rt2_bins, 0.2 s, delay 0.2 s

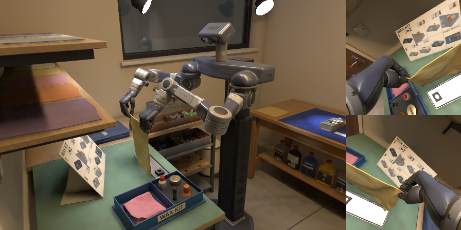R 494 -227 1101, 0 14 -99, 100 0 0, 0, tips 16 39 125, 23 50 125, 6 49 126, -10 43 56, -22 42 51. L 501 11 1100, -1 -8 -100, -100 7 0, 0, tips 13 -40 125, 25 -47 125, 7 -50 125, -10 -43 56, -22 -42 51. Base. Camera 955 988 1576, -49 -80 -35, -85 53 -3

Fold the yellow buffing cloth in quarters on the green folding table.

0 130 128 127 128 128 128 255 128 128 128 128 128 128 128 128 128 128 128 128 128 128 128 129 128 127 128 128 128 255 128 128 128 128 128 128 128 128 128 128 128 128 128 128 128 128 128 128
